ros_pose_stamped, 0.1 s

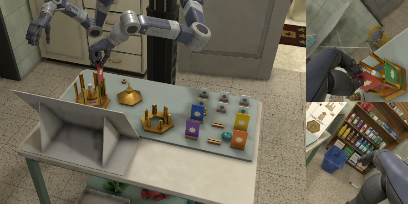R 421 -431 1004, 42 5 -90, 90 9 43, 96, tips 15 -12 123, 21 106 124, 4 106 125, -13 107 122, -28 104 102. L 573 -31 1059, 13 -7 -99, -13 99 -9, 0, tips 15 -42 124, 24 -53 126, 6 -54 124, -10 -43 56, -22 -42 51. Base. Camera 1598 583 1813, -73 -27 -63, -35 94 1
right_pose: {position: {x: 0.4207, y: -0.4313, z: 1.0037}, orientation: {x: 0.655, y: 0.723, z: 0.163, w: 0.146}}
right_gripper: {position: 0.0960}
right_thumb: {thumb_x: 0.0150, thumb_y: -0.0121, thumb_z: 0.1231}
right_index: {index_x: 0.0211, index_y: 0.1056, index_z: 0.1242}
right_middle: {middle_x: 0.0040, middle_y: 0.1063, middle_z: 0.1253}
right_ring: {ring_x: -0.0125, ring_y: 0.1067, ring_z: 0.1216}
right_little: {little_x: -0.0281, little_y: 0.1044, little_z: 0.1022}
left_pose: {position: {x: 0.5729, y: -0.0308, z: 1.0593}, orientation: {x: -0.066, y: 0.995, z: -0.041, w: 0.063}}
left_gripper: {position: 0.0000}
left_thumb: {thumb_x: 0.0151, thumb_y: -0.0421, thumb_z: 0.1238}
left_index: {index_x: 0.0243, index_y: -0.0525, index_z: 0.1256}
left_middle: {middle_x: 0.0065, middle_y: -0.0536, middle_z: 0.1244}
left_ring: {ring_x: -0.0102, ring_y: -0.0426, ring_z: 0.0560}
left_little: {little_x: -0.0221, little_y: -0.0423, little_z: 0.0508}
base: {forward: 0.0000, left: 0.0000, turn_left: 0.000}

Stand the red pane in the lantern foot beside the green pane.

right_pose: {position: {x: 0.4209, y: -0.4313, z: 1.0036}, orientation: {x: 0.655, y: 0.723, z: 0.163, w: 0.146}}
left_pose: {position: {x: 0.5712, y: -0.0312, z: 1.0556}, orientation: {x: -0.065, y: 0.995, z: -0.041, w: 0.064}}
left_thumb: {thumb_x: 0.0231, thumb_y: -0.0880, thumb_z: 0.0909}
left_index: {index_x: 0.0161, index_y: -0.0258, index_z: 0.1098}
left_middle: {middle_x: 0.0039, middle_y: -0.0308, middle_z: 0.1097}
left_ring: {ring_x: -0.0106, ring_y: -0.0421, ring_z: 0.0558}
left_little: {little_x: -0.0217, little_y: -0.0423, little_z: 0.0506}
base: {forward: -0.0002, left: 0.0002, turn_left: 0.000}
